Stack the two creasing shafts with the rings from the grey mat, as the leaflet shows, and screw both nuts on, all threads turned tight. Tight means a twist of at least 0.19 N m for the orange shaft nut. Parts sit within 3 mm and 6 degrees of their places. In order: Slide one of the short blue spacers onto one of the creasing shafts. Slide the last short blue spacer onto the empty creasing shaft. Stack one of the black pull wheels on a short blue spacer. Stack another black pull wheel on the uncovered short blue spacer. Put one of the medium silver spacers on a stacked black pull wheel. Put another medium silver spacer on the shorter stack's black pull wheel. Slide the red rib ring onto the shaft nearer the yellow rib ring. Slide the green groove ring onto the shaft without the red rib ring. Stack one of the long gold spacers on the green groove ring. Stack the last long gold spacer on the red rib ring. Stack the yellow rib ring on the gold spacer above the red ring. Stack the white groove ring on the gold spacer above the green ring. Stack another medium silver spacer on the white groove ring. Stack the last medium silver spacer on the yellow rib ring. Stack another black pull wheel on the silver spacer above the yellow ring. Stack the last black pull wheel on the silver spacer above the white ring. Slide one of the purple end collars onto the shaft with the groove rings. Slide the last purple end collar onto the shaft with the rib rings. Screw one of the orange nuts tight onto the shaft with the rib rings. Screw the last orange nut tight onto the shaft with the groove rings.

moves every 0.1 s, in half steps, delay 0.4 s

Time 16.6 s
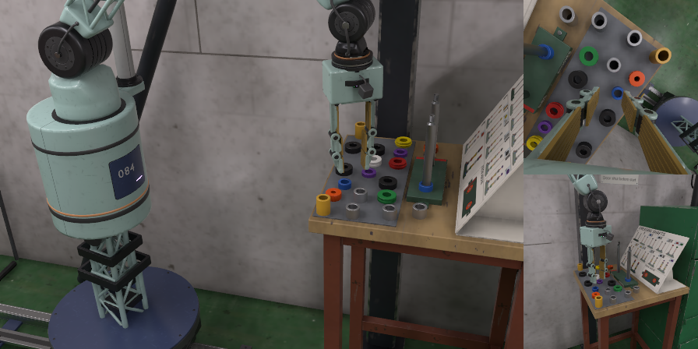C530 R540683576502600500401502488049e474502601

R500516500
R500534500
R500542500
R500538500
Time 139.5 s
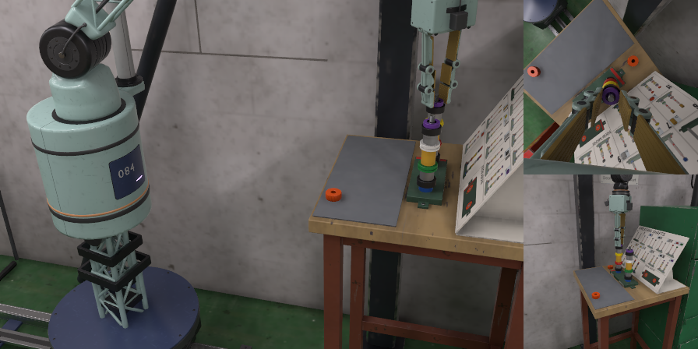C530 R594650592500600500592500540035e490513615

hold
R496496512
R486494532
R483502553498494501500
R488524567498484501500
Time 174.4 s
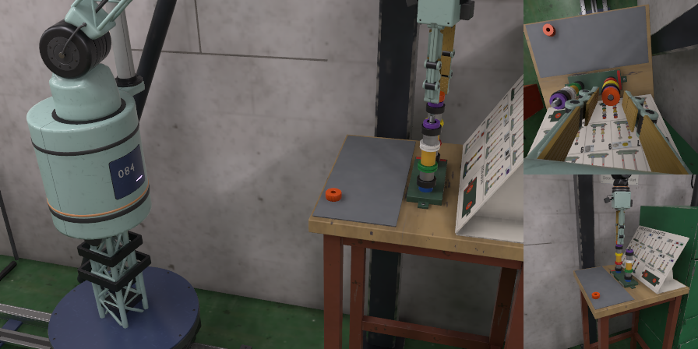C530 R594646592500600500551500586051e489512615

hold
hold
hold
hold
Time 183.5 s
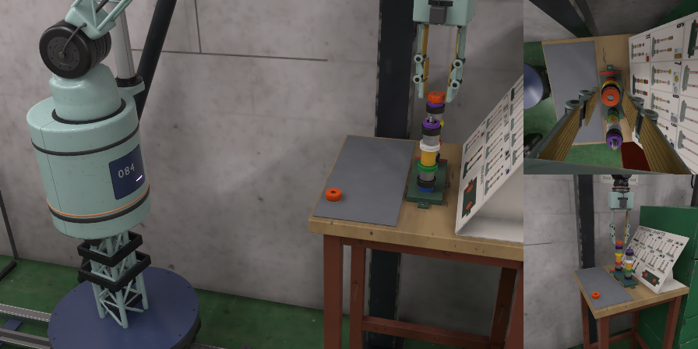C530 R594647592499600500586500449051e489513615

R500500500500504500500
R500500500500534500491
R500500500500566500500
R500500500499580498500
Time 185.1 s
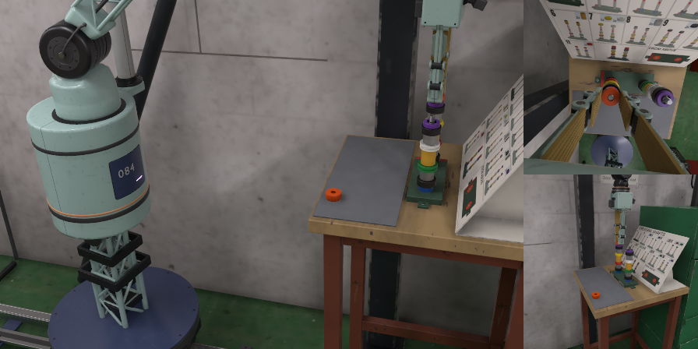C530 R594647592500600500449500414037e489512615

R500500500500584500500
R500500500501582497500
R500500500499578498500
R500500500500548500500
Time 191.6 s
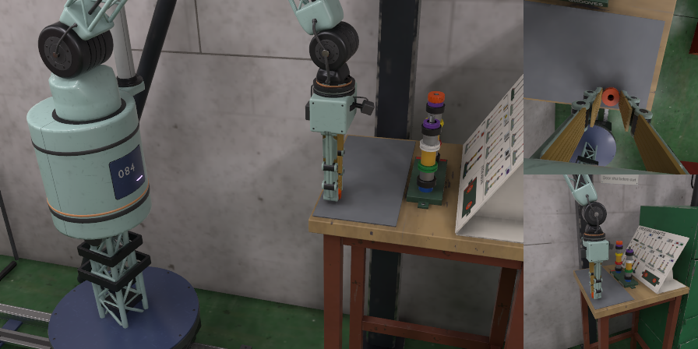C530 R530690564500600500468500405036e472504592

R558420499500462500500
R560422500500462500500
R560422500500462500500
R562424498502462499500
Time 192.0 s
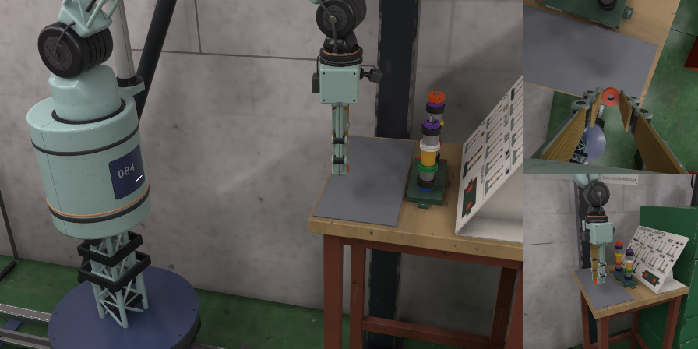C530 R537671564500600500489500401036e466497598

R568428500501462497500
R575436499501462497500
R585450500499462498500
R591464498500462500500
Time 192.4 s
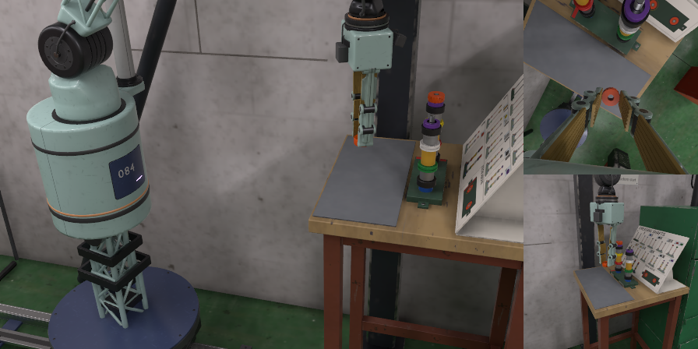C530 R549654564499600500517500402036e466496601

R594484499499462498500
R587498499501466497500
R568508500499476496500
R546512500499484496500
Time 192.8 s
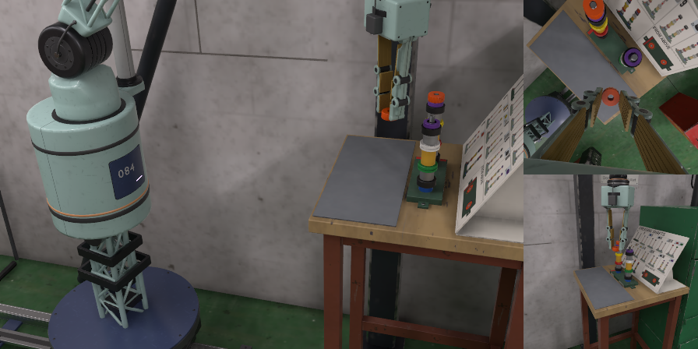C530 R563642564499600500542500409036e469498602

R524508500
hold
hold
hold
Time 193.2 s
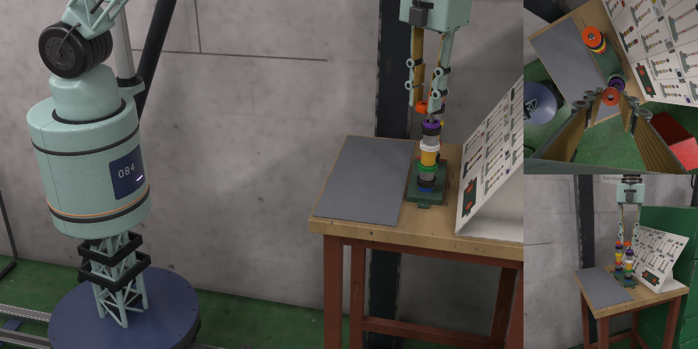C530 R581640564498600500562501422036e481508601

R499504498
R499508498
R500508500
R500508500
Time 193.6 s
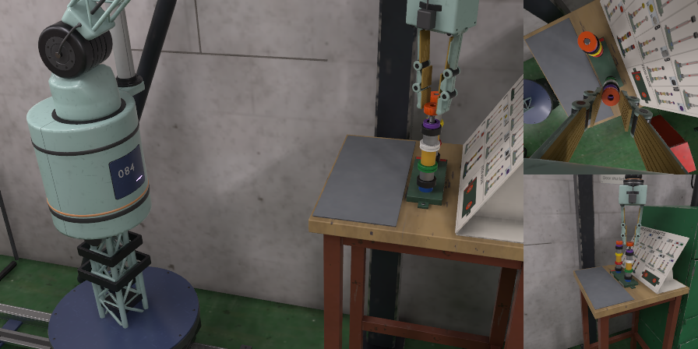C530 R584641564500600500565500424036e482510601

R500508500
R500508500
hold
hold
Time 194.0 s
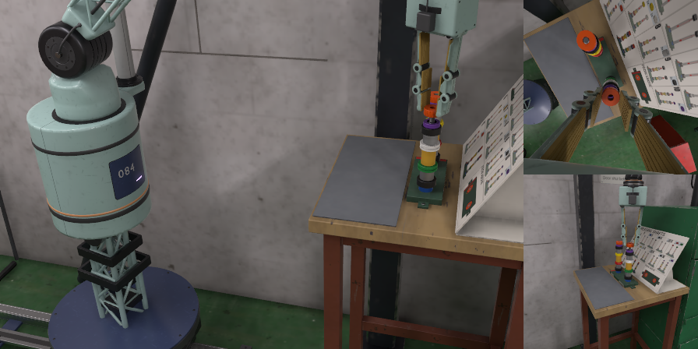C530 R584642563500600500565500424036e483510601

hold
R500504500
R500508500
R500510500
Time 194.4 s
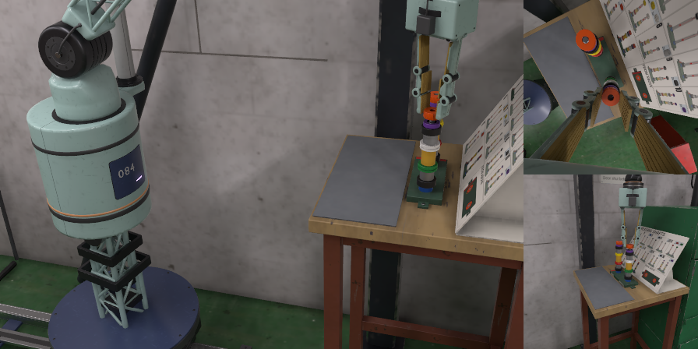C530 R584644563500600500565500424036e483511601

R500508500500504500500
R500508500500534500500
R500508500500566500500
R500508500500578500500
R500508500500580500500
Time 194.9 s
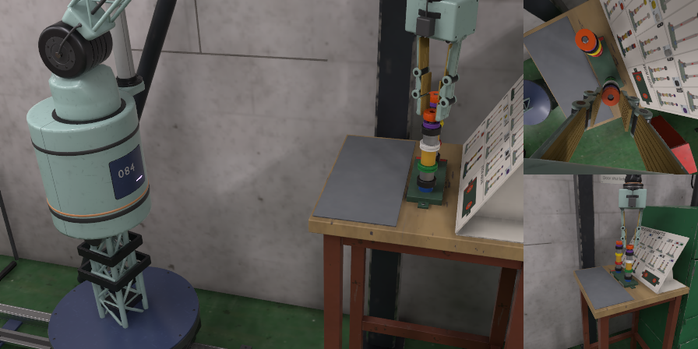C530 R584645564500600500565500424036e483511601

R502508499500582500500
R502508499500582500500
R502508499500582500500
R502508499500580500500
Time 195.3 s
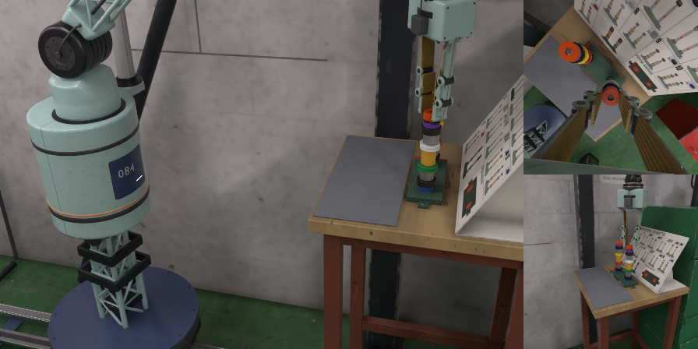C530 R584645564500600500523500403036e483511601

R502508499500580500500
R502508499500582500500
R502508499500582500500
R502508499500582500500
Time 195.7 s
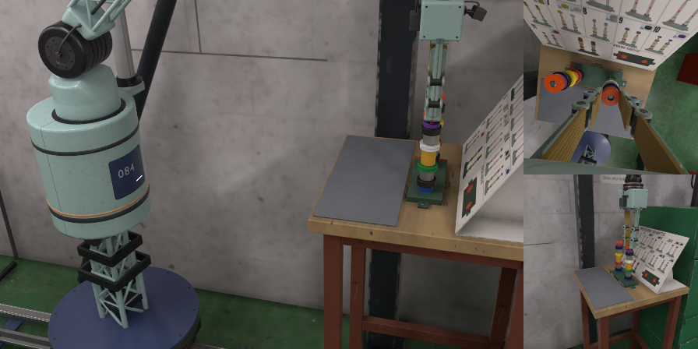C530 R584645564500600500462500407036e484511601

R502508499500582500500
R502508499500582500500
R502508499500580500500
R502506499500580500500
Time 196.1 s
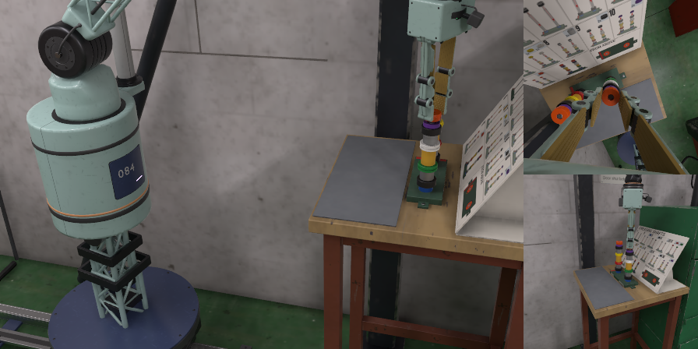C530 R584645564500600500420500440036e484511601

R502506499500582500500
R502506499500582500500
R502506499500582500500
R502504499500582500500
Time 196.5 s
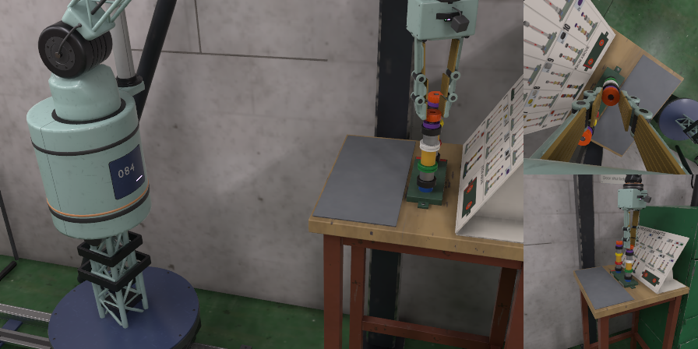C530 R584645564500600500400500504036e484511601

R502504499500582500500
R502504499500580500500
R501504497500580500500
R499502498500582500500
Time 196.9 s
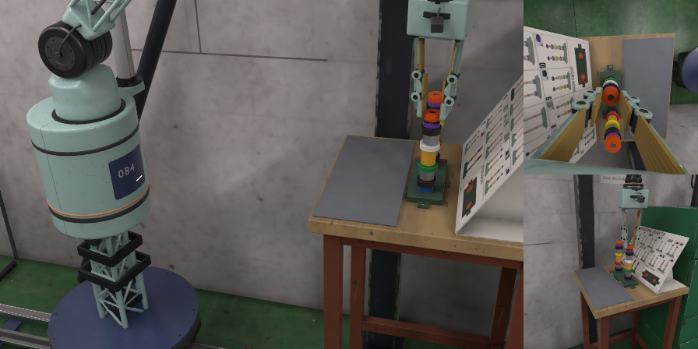C530 R584645564500600500421500561036e484511600

R500502500500582500500
R500502500500576500500
R500502500500546500500
R500502500500516500500
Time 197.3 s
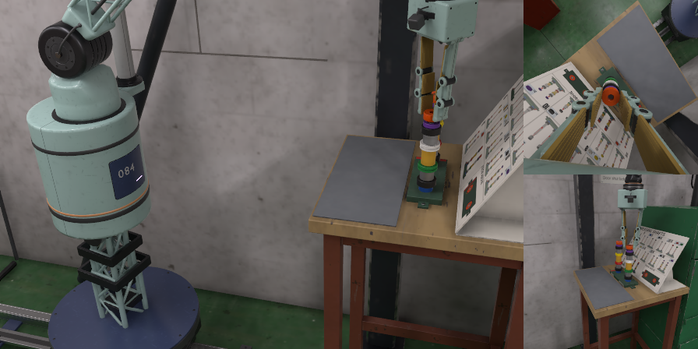C530 R584645564500600500463500593036e484511600

hold
hold
R500502500500500500515
hold
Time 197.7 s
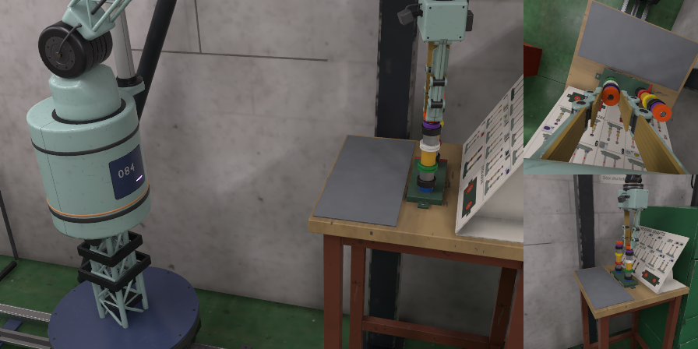C530 R584645564500600500513500599036e483511600

hold
hold
R500500500500494500500
R502500499500466500500
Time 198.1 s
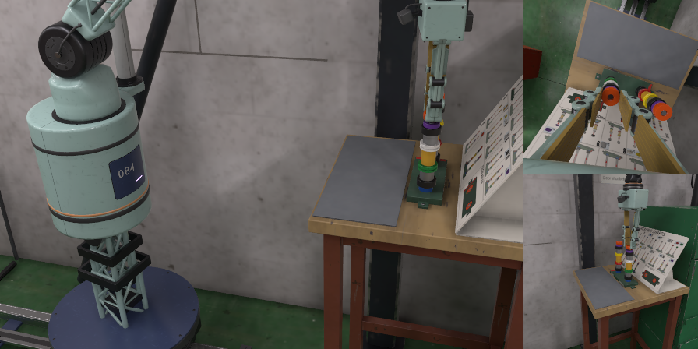C530 R584645564500600500515500599041e483511600

R500500500500436500500
R500500500500422500500
R500500500500420500500
R500500500500420500500
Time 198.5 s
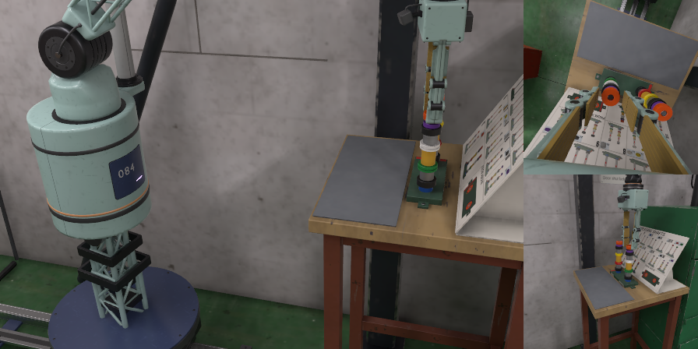C530 R584645564500600500510500600051e484511600

R500500500500420500500
R500500500500422500500
R500500500500422500500
R500500500500422500500
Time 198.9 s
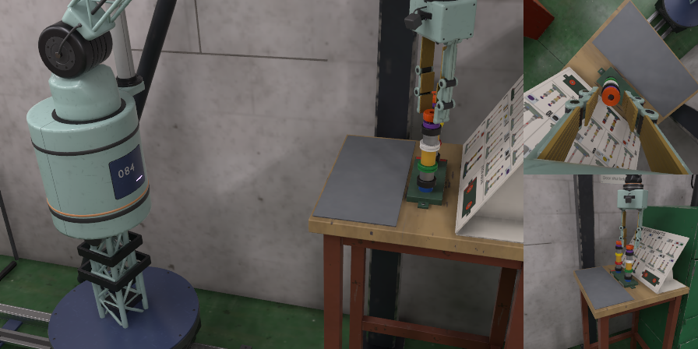C530 R584645564500600500460500592051e484511600

R500500500500420500500
R500500500500420500500
R500500500500422500500
R500500500500422500500
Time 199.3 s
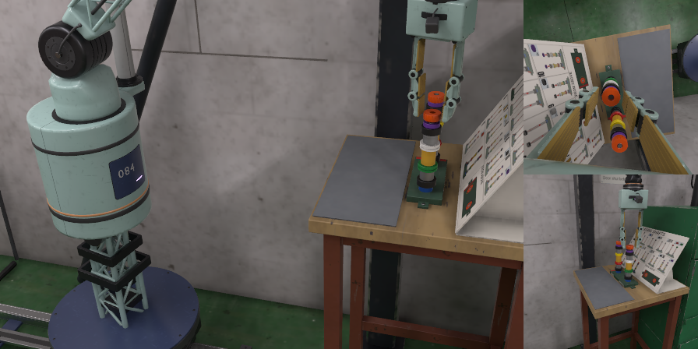C530 R584645564500600500411500546051e484511601

R500500500500422500500
R500500500500422500500
R500500500500420500500
R500500500500420500500
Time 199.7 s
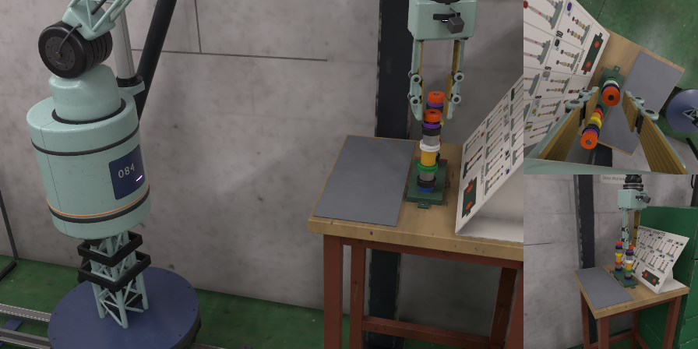C530 R584645564500600500401500487051e484511600

R499500498500422500500
R499500498500422500500
R500500500500422500500
R501500502500422500500
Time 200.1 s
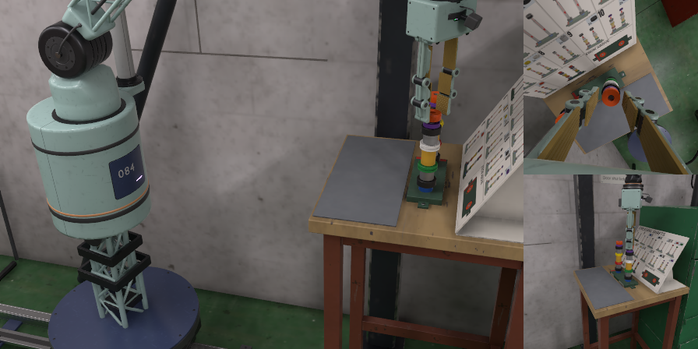C530 R584645564500600500426500432051e484511600

R500500500500422500500
R500500500500420500500
R500500500500420500500
R500500500500422500500
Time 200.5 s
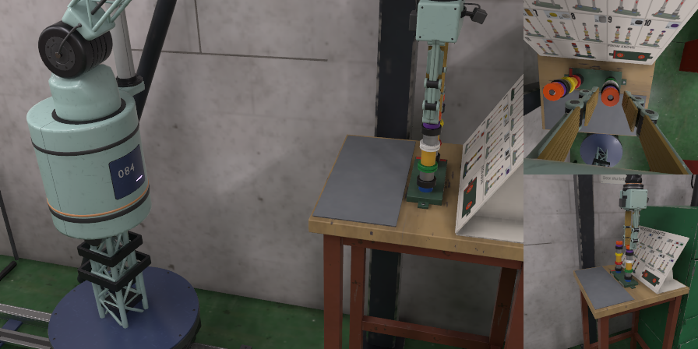C530 R584645563500600500470500405051e483511600

R500502500500422500500
R500502500500422500500
R500500500500422500500
R500498500499420498500
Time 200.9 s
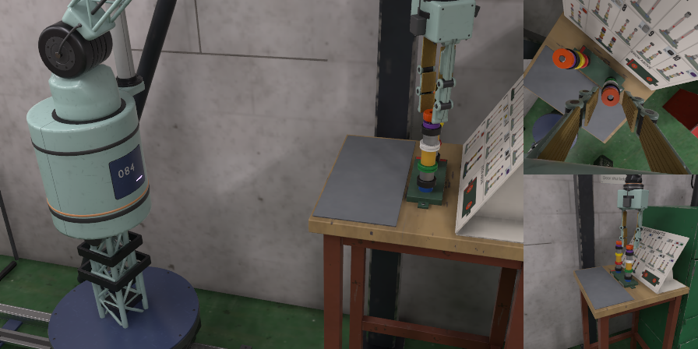C530 R584645564500600500537500407051e484511600

R500500500499420498500
R500500500500422500500
R500500500500422500500
R499500498500422500500
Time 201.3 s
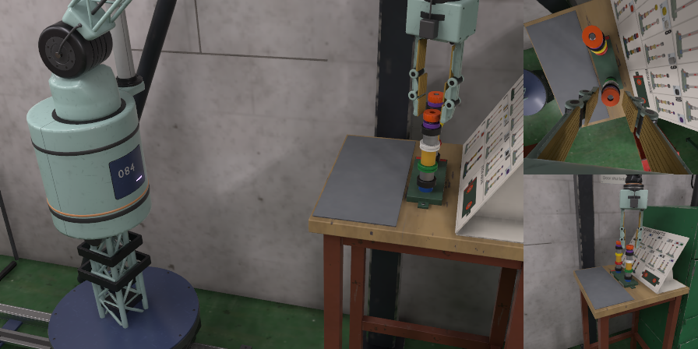C530 R584645563500600500583500445051e484511600

R500500500500422500500
R500500500500420500500
R500500500500420500500
R500500500500422500500
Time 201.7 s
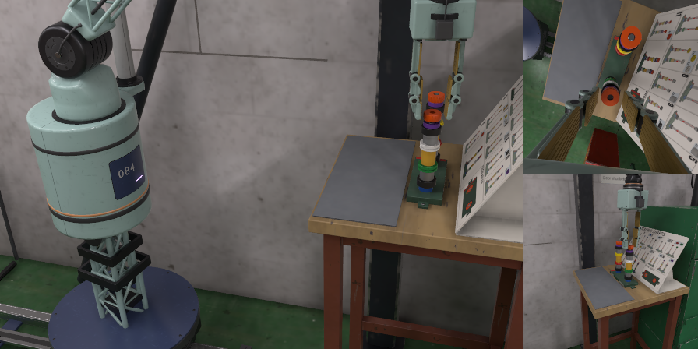C530 R584645564500600500600500502051e483511600

R500500500500428500500
R500500500500456500500
R500500500500484500500
hold
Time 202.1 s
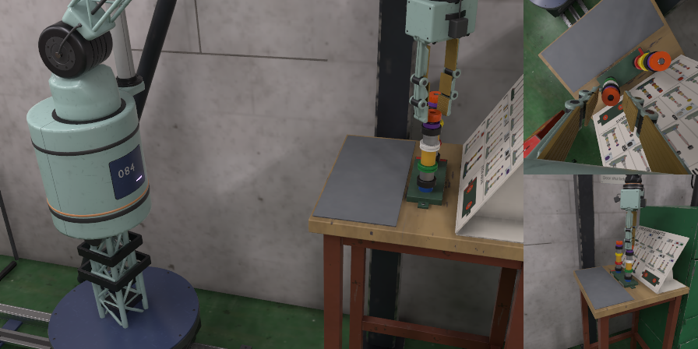C530 R584645563500600500585500553051e483511600

R500500500500502500478
hold
hold
hold
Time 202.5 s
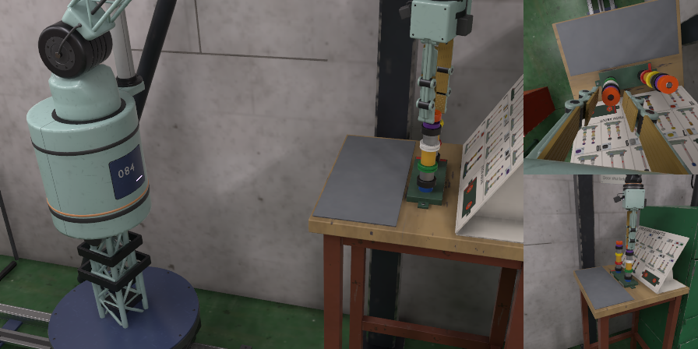C530 R584645563500600500561500579051e484511600

hold
hold
hold
hold
hold
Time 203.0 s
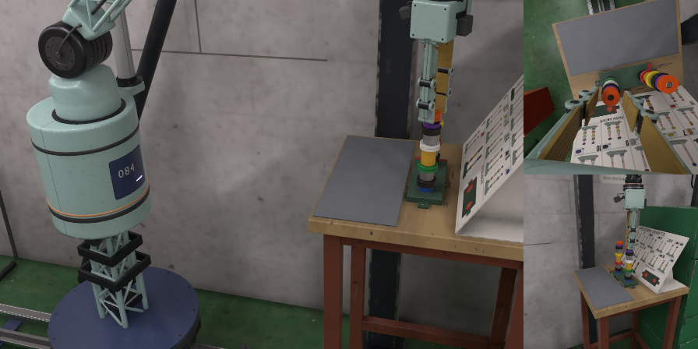C530 R584645563500600500562500579051e484511600

hold
R500500500500506500492
R500500500500534500500
R500500500500564500500
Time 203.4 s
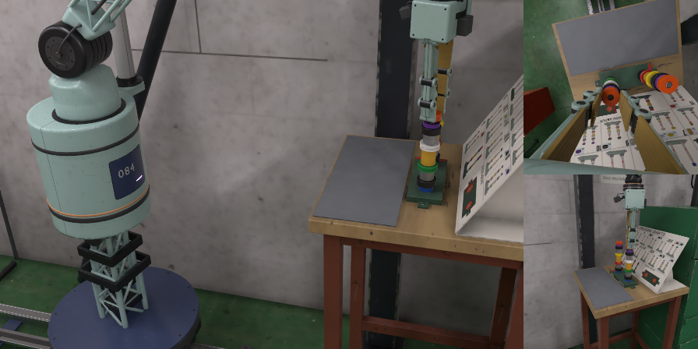C530 R584645564500600500562500579036e484511600

R500500500500576500500
R500500500500578500500
R500500500500578500500
R500500500500580500500
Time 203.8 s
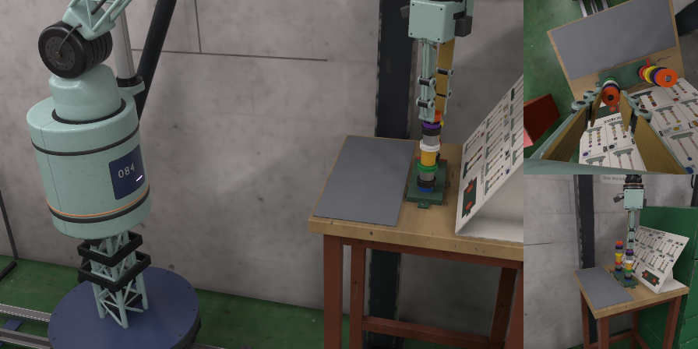C530 R584645563500600500580500561036e484511600

R500500500500580500500
R500500500500578500500
R500500500500578500500
R500500500500580500500
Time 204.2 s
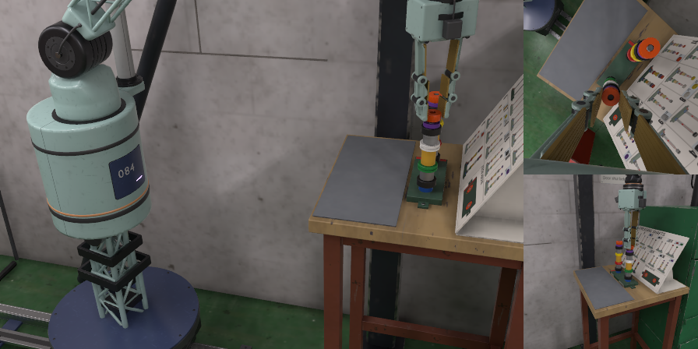C530 R584645563500600500600500505036e483511600

R500500500500580500500
R500500500500578500500
R500500500500578500500
R500500500500580500500
